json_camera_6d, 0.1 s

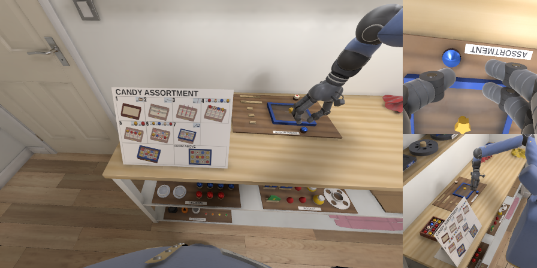R 460 -70 692, -10 66 74, -100 -8 -6, 33, tips 0 -29 177, 15 27 178, -15 27 179. Base. Camera 555, -1 -67 -74
{"arm": {"position": [0.460, -0.070, 0.692], "rotation": [-0.017, 0.746, -0.665, -0.995, -0.077, -0.061], "gripper": 0.033, "thumb": [0.000, -0.029, 0.177], "index": [0.015, 0.027, 0.178], "middle": [-0.015, 0.027, 0.179]}, "base": [0.000, 0.000, 0.000]}

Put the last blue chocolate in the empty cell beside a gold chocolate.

{"arm": {"position": [0.482, -0.057, 0.694], "rotation": [-0.104, 0.737, -0.668, -0.991, -0.130, 0.011], "gripper": 0.033, "thumb": [0.000, -0.029, 0.177], "index": [0.015, 0.027, 0.178], "middle": [-0.015, 0.027, 0.178]}, "base": [0.000, 0.000, 0.000]}
